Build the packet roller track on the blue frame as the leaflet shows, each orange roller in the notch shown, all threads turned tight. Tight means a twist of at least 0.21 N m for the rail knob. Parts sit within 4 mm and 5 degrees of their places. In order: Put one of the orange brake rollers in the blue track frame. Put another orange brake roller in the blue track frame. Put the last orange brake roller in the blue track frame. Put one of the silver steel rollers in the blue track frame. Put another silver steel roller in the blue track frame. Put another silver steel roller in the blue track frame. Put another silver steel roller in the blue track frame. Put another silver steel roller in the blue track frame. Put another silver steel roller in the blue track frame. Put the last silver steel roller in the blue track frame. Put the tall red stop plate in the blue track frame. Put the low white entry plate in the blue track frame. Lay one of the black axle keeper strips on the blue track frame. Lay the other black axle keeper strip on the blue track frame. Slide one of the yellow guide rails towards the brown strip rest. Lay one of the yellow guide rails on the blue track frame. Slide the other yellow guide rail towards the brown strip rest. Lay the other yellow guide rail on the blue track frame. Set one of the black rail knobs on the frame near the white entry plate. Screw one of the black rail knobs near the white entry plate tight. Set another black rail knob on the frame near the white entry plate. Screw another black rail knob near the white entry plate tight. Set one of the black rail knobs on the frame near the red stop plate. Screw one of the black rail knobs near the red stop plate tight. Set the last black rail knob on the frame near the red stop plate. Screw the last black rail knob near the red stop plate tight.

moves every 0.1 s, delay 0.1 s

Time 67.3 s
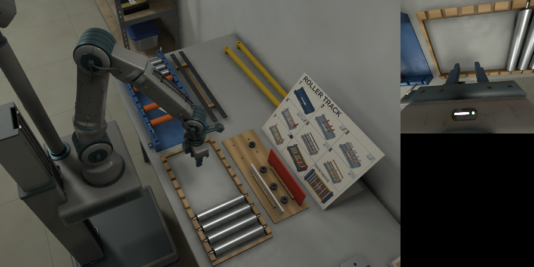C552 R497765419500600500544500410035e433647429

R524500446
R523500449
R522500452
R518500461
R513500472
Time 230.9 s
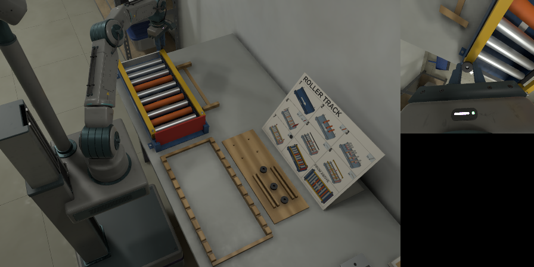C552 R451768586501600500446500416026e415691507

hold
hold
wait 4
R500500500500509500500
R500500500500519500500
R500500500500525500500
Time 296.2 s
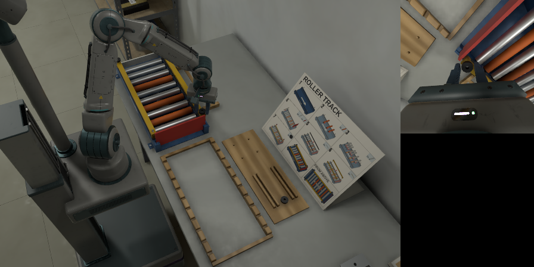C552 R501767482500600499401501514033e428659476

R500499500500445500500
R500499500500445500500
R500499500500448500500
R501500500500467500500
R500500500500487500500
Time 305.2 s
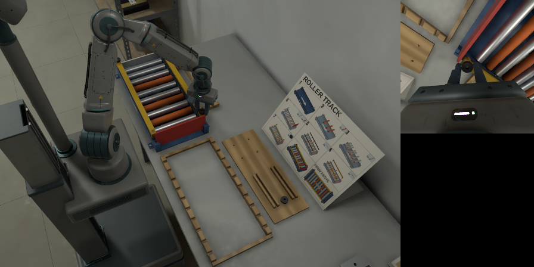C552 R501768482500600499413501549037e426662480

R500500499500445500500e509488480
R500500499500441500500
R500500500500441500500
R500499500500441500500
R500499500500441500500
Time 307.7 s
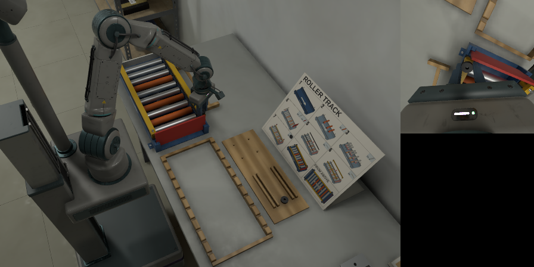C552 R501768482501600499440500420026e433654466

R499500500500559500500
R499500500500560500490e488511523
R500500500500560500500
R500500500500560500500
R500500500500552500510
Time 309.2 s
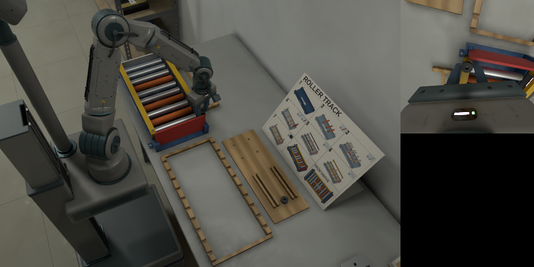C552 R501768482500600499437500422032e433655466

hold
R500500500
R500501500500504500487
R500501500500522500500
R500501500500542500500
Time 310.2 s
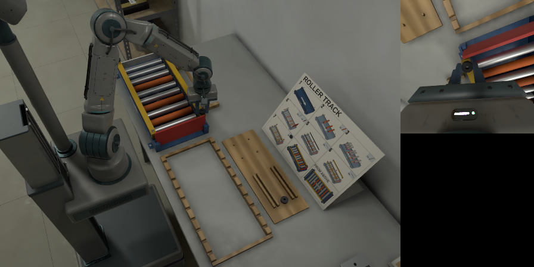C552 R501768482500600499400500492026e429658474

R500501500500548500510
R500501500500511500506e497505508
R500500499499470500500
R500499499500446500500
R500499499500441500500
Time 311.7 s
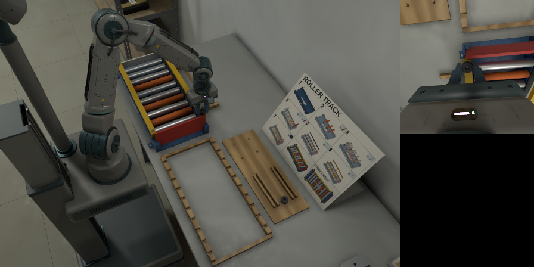C552 R501768482501600499406500467027e431657471

R500500500500559500500
R500499500500551500510
R500499500500513500506
R500500500500470500500
R501500499500446500500
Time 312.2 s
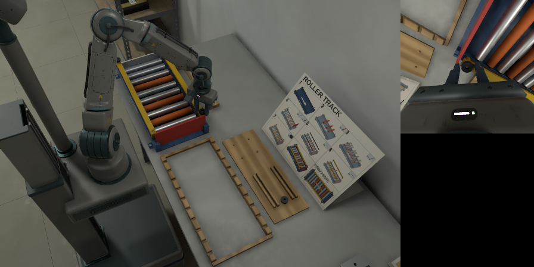C552 R501768482500600499408501539033e427660478

R500500499500441500500e510489479
R500500500500440500500
R500500500500440500500
R500499500500441500500
R500499500500449500486
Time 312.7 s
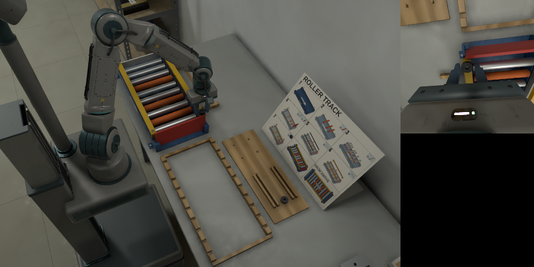C552 R501768482501600499414500449033e432656469

R500500500500487500500
R500500500500530500500
R500500500500555500500e490508520
R499500500500560500500
R500500500500560500500
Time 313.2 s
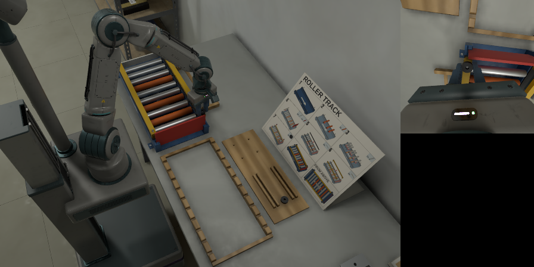C552 R501768482501600499415500448025e432656469

R500500500500559500490
R500500500500559500500e488515525
R500500500500551500510
R500500500500513500507
R500500500500470500500
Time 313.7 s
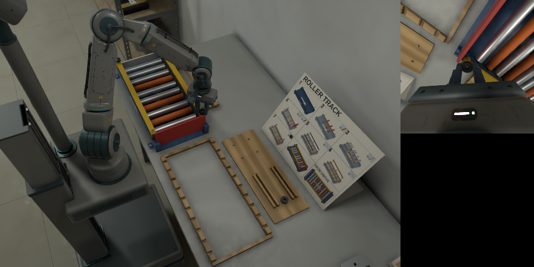C552 R501768482500600499410501545027e426662480

R500500499500446500500
R500500499500441500500
R500500500500441500500
R501500500500441500500
R500499500500440500500
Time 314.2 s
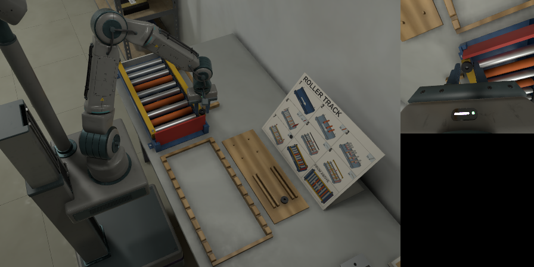C552 R501768482500600499409500459032e432656469

R500499500500448500487
R500500500500486500500e500499498
R500500500500527500500
R500500500500550500500
R500500500500555500500
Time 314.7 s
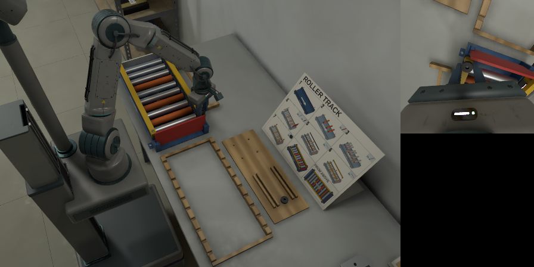C552 R501768482501600499423500436026e432656468

R500500500500556500490e489510522
R500500500500556500500
R500500500500555500500
R500500500500551500500
R500500500499533500500
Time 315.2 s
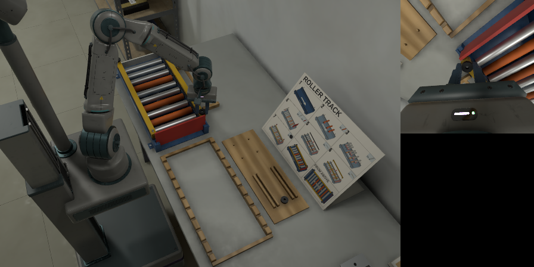C552 R501768482500600499402500519026e428660477

R500500500499514500500
hold
hold
R500500500500478500510
R500500500500456500506
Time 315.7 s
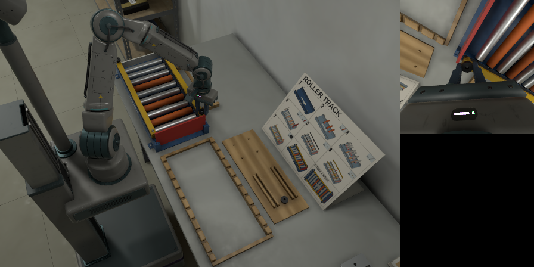C552 R501768482500600499412501547026e426662480

R501500499500445500500
R500500499500445500500
R500500500500445500500e509490482
R500499500501445500500
R500500500500445500500
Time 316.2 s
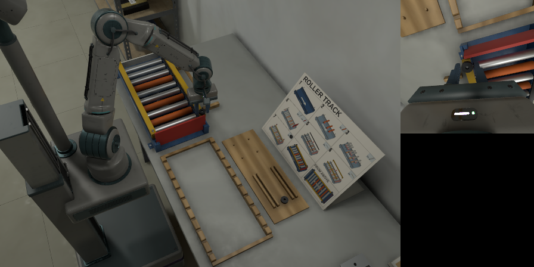C552 R501768482501600499407500463032e431657471

R500500500500453500487
R500500500500490500500
R500499500500531500500
R500499500500555500500e489508519
R500499500500560500500
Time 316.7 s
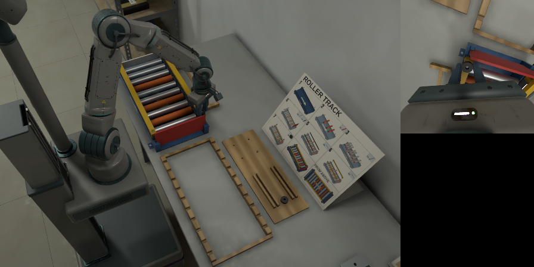C552 R501768482501600499428500431027e433655467

R500499500500560500500
R500499500500559500490
R500499500500559500500e488514525
R500499500500551500510
R500499500500513500506
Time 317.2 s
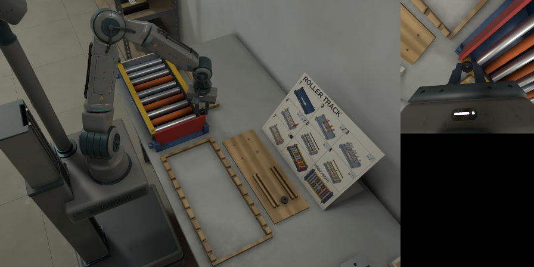C552 R501768482500600499404500529027e427660478

R500500499500470500500
R500500499500446500500
R500500499500441500500
R500500500500440500500
R500500499500440500500
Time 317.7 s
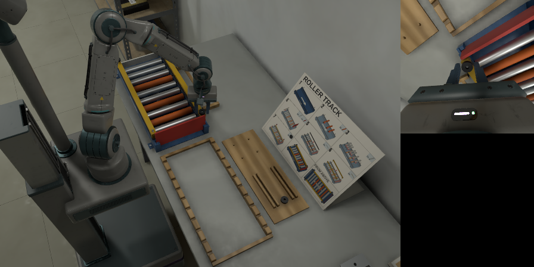C552 R501768482500600499401500489033e430658473

R500500500500441500500
R500500500500449500486
R500500500500487500500e500500499
R500499500500530500500
R500499500500555500500
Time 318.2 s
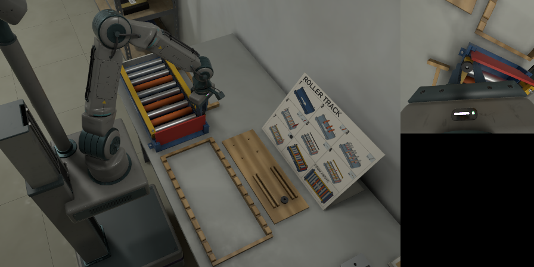C552 R501768482500600499440500420027e434654465

R500500500500560500500
R500500499500560500500
R500500499500559500490e488512525
R500500499499559500500
R500500499499552500510
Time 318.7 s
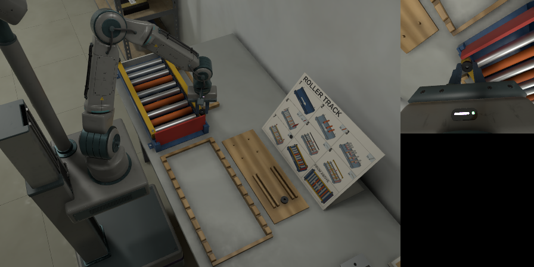C552 R501768482500600500402500518025e427660478

R500500499499513500507
R500500500500491500500
hold
R500500500
hold
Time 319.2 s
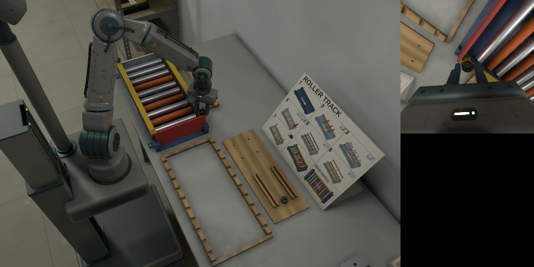C552 R501768482500600499407500537032e427661479

hold
hold
R499500500500496500500
R499500500500478500500
R500500500500458500500
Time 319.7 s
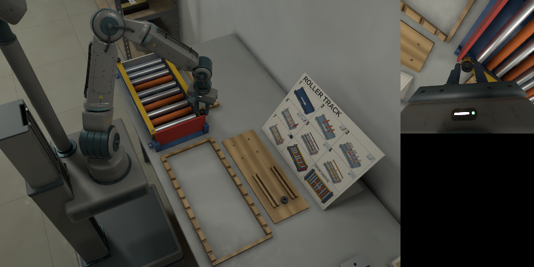C552 R501768482500600499403500526032e427660478

R501499500500446500500
R501499500500443500500
R500499500500443500500
R500500500500449500482
R500500500500476500500
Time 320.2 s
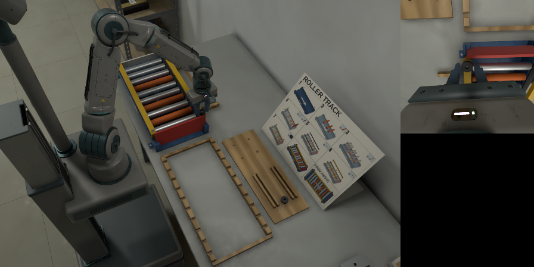C552 R501768482500600499418500443032e432656469

R500500500500506500500e498502505
R500500500500524500500
R500500500500526500500
R500500500500517500500
R500500500501507500500
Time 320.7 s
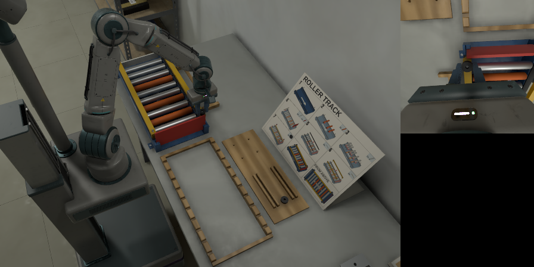C552 R501768482500600499411500455026e431656470

hold
hold
R500500500500509500500
R500500500500518500500
R500500500500523500500
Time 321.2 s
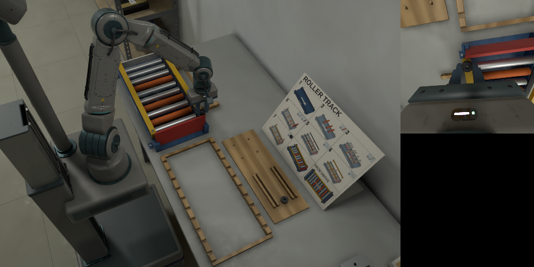C552 R501768482500600499407500464025e431656470

R500500500500522500500
R500500500500514500500
hold
R500500499500502500500
hold
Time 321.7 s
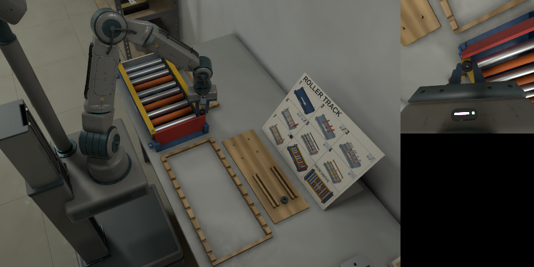C552 R501768482500600499401500487025e430657473

hold
hold
R500500499500501500510
R500500499500501500508
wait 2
R500496501
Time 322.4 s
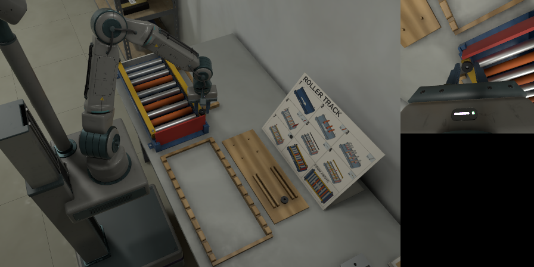C552 R501768482500600499401500488033e430657473

R500488500
R503483496500498500500
R509482490500495500500
R518487481500491500500
R526492472500486500500
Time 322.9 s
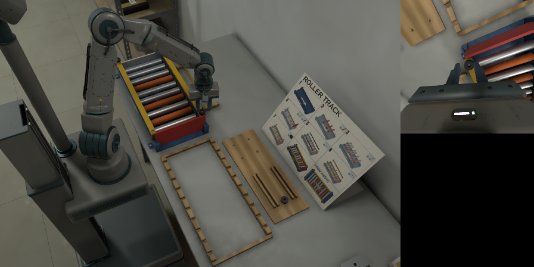C552 R503761480500600500401500483033e429655470

R532497464500482500500e525503493
R535499461500480500500
R536500461500480500500
R536500461500480500500
R536500460500480500500
